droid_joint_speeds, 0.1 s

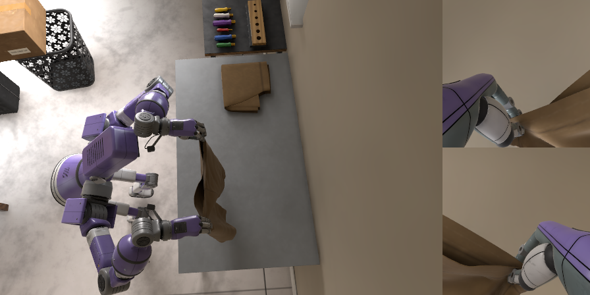R joints 154 52 -68 95 -106 74 -145, 583 -205 510, 56 12 -82, 81 16 57, 0, tips 14 39 124, 21 50 125, 3 50 126, -12 47 122. L joints 152 31 -60 103 53 -105 60, 535 106 511, 57 5 -82, -82 -8 -57, 0, tips 14 -39 123, 22 -47 125, 4 -47 126, -12 -47 121. Torso joints 326. Base. Camera 664 -306 1627, -5 32 -95, 100 8 -2

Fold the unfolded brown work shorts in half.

[-0.02, -0.03, -0.02, -0.05, -0.01, -0.03, -0.02, 1.00, 0.000, 0.000, 0.000, 0.000, 0.000, 0.000, 0.000, 0.000, 0.000, 0.000, 0.000, 0.000, -0.03, 0.00, -0.02, -0.03, -0.02, 0.04, -0.02, 1.00, 0.000, 0.000, 0.000, 0.000, 0.000, 0.000, 0.000, 0.000, 0.000, 0.000, 0.000, 0.000, 0.000, -0.248, -0.037, 0.00]
